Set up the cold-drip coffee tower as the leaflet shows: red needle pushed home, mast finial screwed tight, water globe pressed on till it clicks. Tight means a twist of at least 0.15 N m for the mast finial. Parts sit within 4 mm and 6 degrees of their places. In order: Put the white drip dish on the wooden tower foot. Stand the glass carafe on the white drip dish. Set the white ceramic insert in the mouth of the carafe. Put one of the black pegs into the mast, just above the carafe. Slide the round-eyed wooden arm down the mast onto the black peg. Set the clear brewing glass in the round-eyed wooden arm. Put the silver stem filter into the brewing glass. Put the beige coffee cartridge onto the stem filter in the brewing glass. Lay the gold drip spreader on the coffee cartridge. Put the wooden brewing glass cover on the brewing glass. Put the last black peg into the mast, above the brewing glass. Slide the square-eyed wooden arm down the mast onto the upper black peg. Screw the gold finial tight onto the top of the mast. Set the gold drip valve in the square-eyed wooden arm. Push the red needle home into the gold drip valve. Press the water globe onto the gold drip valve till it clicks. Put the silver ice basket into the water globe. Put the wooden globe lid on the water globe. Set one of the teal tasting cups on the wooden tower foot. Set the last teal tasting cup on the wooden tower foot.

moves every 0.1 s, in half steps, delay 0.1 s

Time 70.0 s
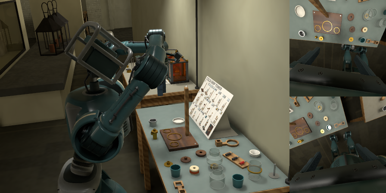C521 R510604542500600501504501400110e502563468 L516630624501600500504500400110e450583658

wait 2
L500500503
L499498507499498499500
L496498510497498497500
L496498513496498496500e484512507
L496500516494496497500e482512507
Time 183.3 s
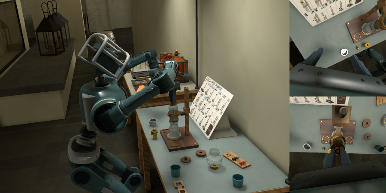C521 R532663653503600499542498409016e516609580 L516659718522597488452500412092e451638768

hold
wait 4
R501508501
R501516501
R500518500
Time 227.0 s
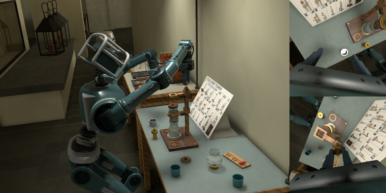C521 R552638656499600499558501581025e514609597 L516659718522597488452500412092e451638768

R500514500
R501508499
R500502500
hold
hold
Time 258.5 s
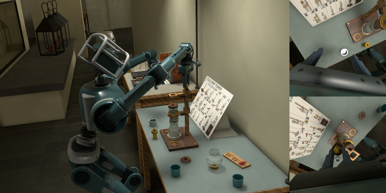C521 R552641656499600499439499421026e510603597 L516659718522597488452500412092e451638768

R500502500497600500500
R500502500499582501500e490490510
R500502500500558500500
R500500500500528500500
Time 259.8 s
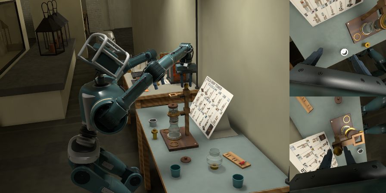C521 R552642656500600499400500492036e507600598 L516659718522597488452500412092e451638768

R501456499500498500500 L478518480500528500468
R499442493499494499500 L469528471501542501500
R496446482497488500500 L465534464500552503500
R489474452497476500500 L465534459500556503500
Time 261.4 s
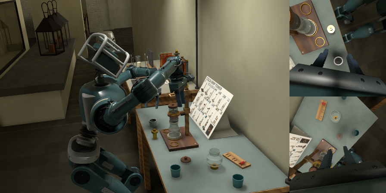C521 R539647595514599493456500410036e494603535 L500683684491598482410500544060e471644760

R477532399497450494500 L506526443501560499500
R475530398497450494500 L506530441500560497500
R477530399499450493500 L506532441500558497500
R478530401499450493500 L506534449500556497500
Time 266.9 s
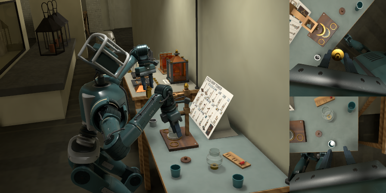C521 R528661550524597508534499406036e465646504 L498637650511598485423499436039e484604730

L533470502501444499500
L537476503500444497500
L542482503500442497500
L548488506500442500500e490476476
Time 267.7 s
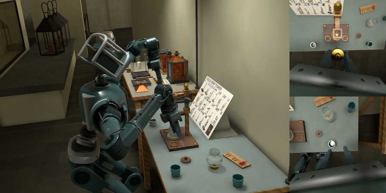C521 R528661550524597508534499406036e465646504 L516629652519598499498500400039e481594720

L562510512501446499500
L548516509501452499500e507496473
L530522504500470497500
L517524500
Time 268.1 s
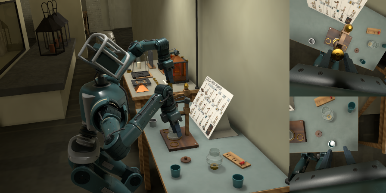C521 R528661550524597508534499406036e465646504 L529631654518598508538500407039e483594713

L507518501500498500500
hold
hold
hold
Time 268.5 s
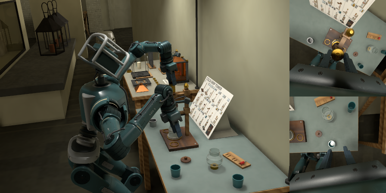C521 R528661550524597508534499406036e465646504 L532634654519598508542500409039e484595713

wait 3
L499508496
L499516493497502500500
L500518494
L501516499
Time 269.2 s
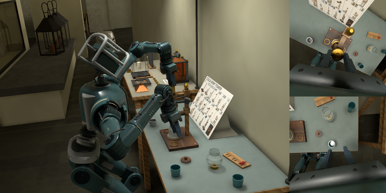C521 R528661550524597508534499406036e465646504 L531636653519598508542499409039e485595713

L500518500
L500520500
L500524500
L500528500
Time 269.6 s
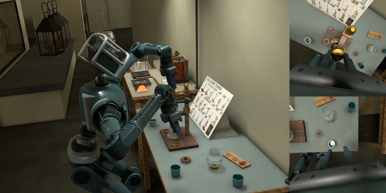C521 R528661550524597508534499406036e465646504 L531640653519598507541499409039e486597715

L500530500
L500530500e503504503
L500524500
L500516500
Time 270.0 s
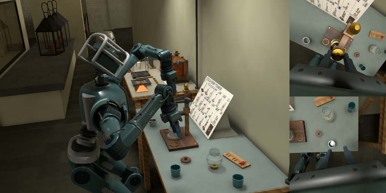C521 R528661550524597508534499406036e465646504 L532646653519598507542499409039e487598716

L499508499
hold
L500500500
hold
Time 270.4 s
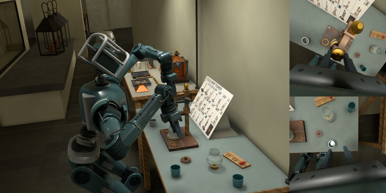C521 R528661550524597508534499406036e465646504 L532649653519598507542499409039e487599716

L500502500500500500513
hold
hold
hold
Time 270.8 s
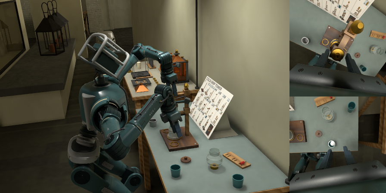C521 R528661550524597508534499406036e465646504 L532649653519598507542499409052e487599716

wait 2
R520510509 L500476500
R544520519500498500497 L500452503
R568530529500496500500 L497440511500502500500
R583536536501496499500 L490444527500504500500
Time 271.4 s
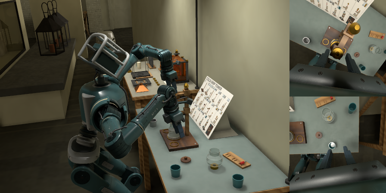C521 R532663551524597508534499406034e467643505 L532644653519598507542499409052e487598715

R590540538501496499500e555448524 L478466558500510500500e467492552
R593540538500496497500e559448532 L468492587501514499500
R594542536500494497500e565456537 L461510603501516499500
R593548535501494499500e570470543 L461520603501514499500
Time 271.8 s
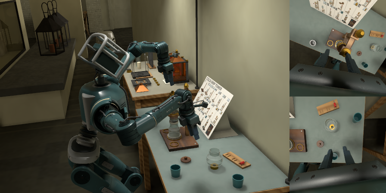C521 R551671559524597509537499407033e479632510 L527637665520598506535499406052e480597726

R593550532501496499500e569476547 L461524600501512499500
R593550529500496497500 L461526600501510499500
R593552526501496496500 L460528601503510500500
R593554523501496496500 L460530599501512501500
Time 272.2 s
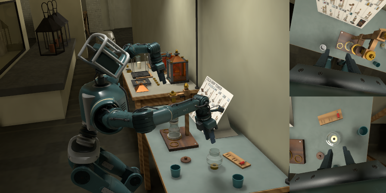C521 R571682566524597509540499409033e494627521 L519641687522597504526498403052e468605746

R592556522500494497500 L462528599500512500500
R593558521500494497500e569524570 L461528600501512499500e420562562
R593558521501496499500e567532577 L461530600503512500500e419564552
R592558519501496499500e564544583 L460528599503512500500e419572543
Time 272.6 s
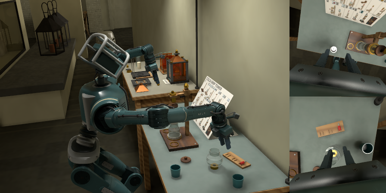C521 R590694570524596511544499410033e509631534 L510648709524597503517499401052e452618762

R579562518500496497500 L461530600501512499500e419576535
R564562513 L461528600501514499500e422574523
R541552507500498497500 L461526597503514500500
R521540504 L464526592501512501500
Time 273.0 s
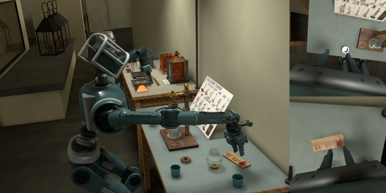C521 R607707574524596511546499411033e521642552 L501654730525597501507499400052e434634770

R508522500 L471522573500508500500
L480514551501506499500
L490506527
hold
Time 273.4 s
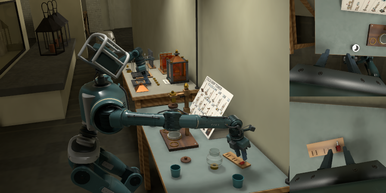C521 R610713575525596512547498412033e523646557 L495659746526597499500500400052e422646770

hold
hold
hold
hold
hold
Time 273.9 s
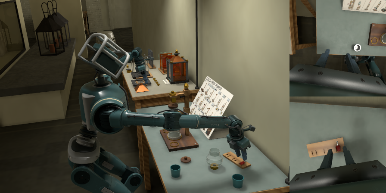C521 R610713575525596512547498412033e523646556 L495659747526597500499500400052e422646770

hold
R497514497503502500484
R494526494503504500500
R496528496503504500500
R497522500
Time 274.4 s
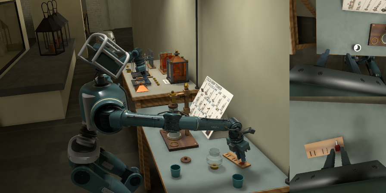C521 R609716574525596513545500411017e523647555 L495659747526597500499500400052e422646770

R499516499500502500500
R499514499
R500512500
R500512500
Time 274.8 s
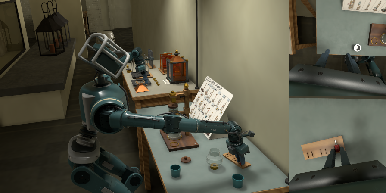C521 R609720574525596513544500410017e522649555 L495659747526597500499500400052e422646770

R500508500
hold
R500502500500500500483
hold
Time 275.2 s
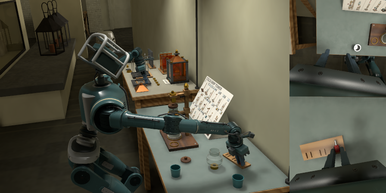C521 R609721574526596513544500410017e523650555 L495659747526597500499500400052e422646770

hold
hold
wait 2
R496480501
R491458503
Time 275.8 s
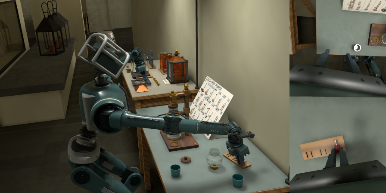C521 R609721574526596513544500410012e523650555 L495659747526597500499500400052e422646770

R482442507
R467440512500502500500e479444459
R446436517500506500500e468436445
R426432522501506501500e455434437
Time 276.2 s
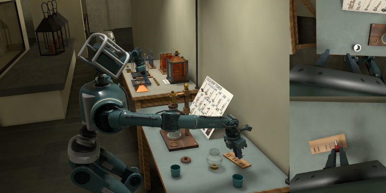C521 R606712575526596512544500410012e520642549 L495659747526597500499500400052e422646770

R418432528501506501500e452440443
R416434529501506501500e454446453
R416438535500506500500e459458461
R416440540500506500500e463462471
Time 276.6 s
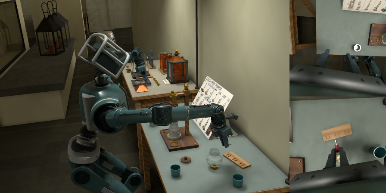C521 R588696581527596512539500408012e510629536 L495659747526597500499500400052e422646770

R418444547499508501500e470466481
R419448552500508503500e476464493
R420452559501506501500
R422458566500506503500
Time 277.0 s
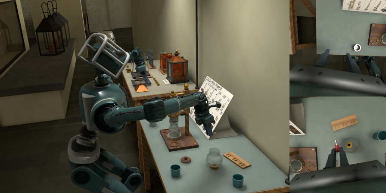C521 R570684590528595510534500406012e503621532 L495659747526597500499500400052e422646770

R424462572499506501500
R427466574500506500500
R427468577500506500500e505456540
R429470579501506501500e505450551
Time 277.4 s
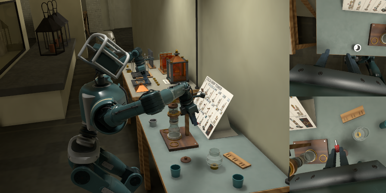C521 R554675605529595508529499404012e502613535 L495659747526597500499500400052e422646770

R429470579501508501500 L500502500
R429472579500508500500
R429472579499506501500
R430470577499506501500
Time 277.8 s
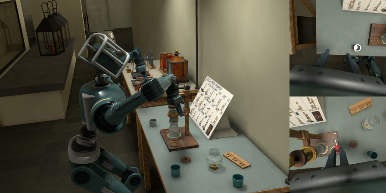C521 R539669622530595507524499403012e503603547 L495659747526597500500500400052e422646770

R430470577500506500500e492456572
R430472577501506501500e487456575
R436474577501506501500
R447478572500506500500
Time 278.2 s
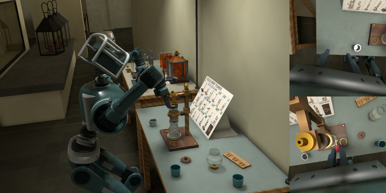C521 R523662639530595505519499402012e502593563 L495659747526597500499500400052e422646770

R476490555
R505500534
R513504516503500500500
hold
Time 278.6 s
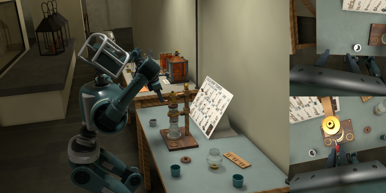C521 R517659651530595504516499401012e501590576 L495659747526597500500500400052e422646770

hold
hold
hold
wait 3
R509500497
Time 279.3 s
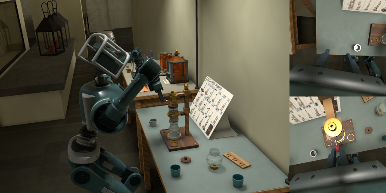C521 R518660652530595505516500401012e501591576 L495659747526597500499500400052e422646770

R517500494
R520500495
R517500497
R516498502
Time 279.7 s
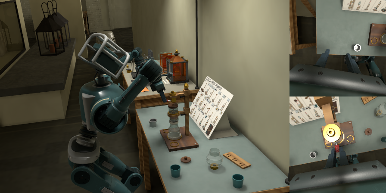C521 R521660651530595505516500401012e502592575 L495659747526597500499500400052e422646770

R516498502
R517498503
R520498503e499498504
R524498504
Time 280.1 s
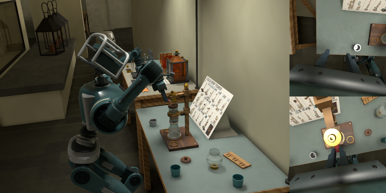C521 R523660651528596504517499401012e503593575 L495659747526597500499500400052e422646770

R530498504
R530498504
hold
hold
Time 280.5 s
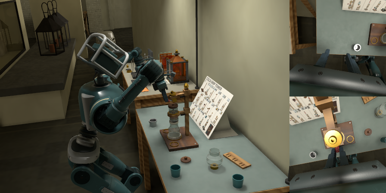C521 R523659651527596504517499401012e504593576 L494659747526597500499500400052e422646770

R525500503
hold
hold
R516502502
R506502500
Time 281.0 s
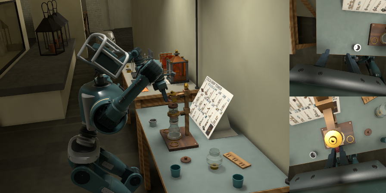C521 R523659651527596504517499401012e504593576 L494659747526597500499500400052e422646770

R499502499
R493502499
R493502499
hold
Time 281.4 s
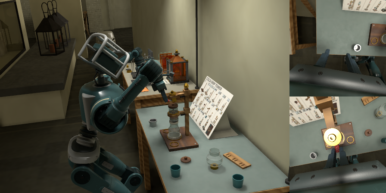C521 R523659651530595505516499401012e503592575 L495659747526597500499500400052e422646770

hold
hold
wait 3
R503500500501500493500
R507500501503500489500
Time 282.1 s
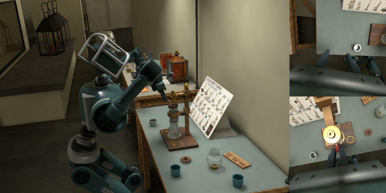C521 R522660651530595505516500401012e502592575 L495659747526597500499500400052e422646770

R513498502503500492500
R514500503501500496500
R517498503
R523498503
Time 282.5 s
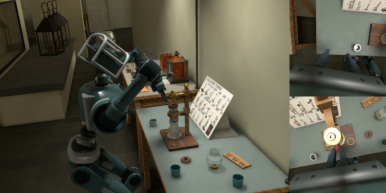C521 R523660651534594506517500401012e502591575 L495659747526597500499500400052e422646770

R527498504
R531498506
R537496506
R540498506
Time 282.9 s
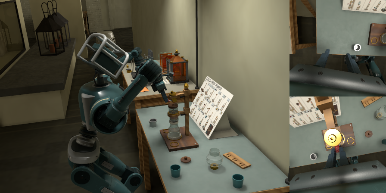C521 R523660651533594505517500401013e503592575 L494659747526597500499500400052e422646770

hold
R532504505
hold
R531504503
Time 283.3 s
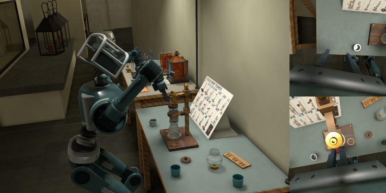C521 R525659651533594505517500401012e503592575 L494659747526597500499500400052e422646770

hold
hold
R520506500e492494500
R510508499
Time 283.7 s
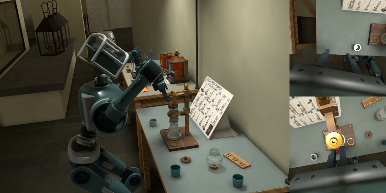C521 R525659651533594505517500401012e503592575 L494659747526597500500500400052e422646770

R500508497
R496508496
R496506496
hold
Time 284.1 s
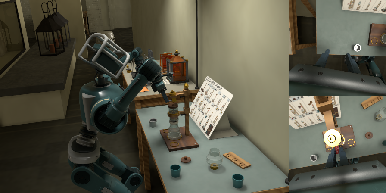C521 R524660651536593506516500401012e501591575 L495659747526597500499500400052e422646770

hold
hold
hold
hold
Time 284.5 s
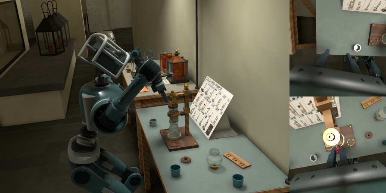C521 R524660651536593506516500401012e501591574 L495659747526597500499500400052e422646770

hold
R489500500
R477500500500500497500
R476498501501500490500
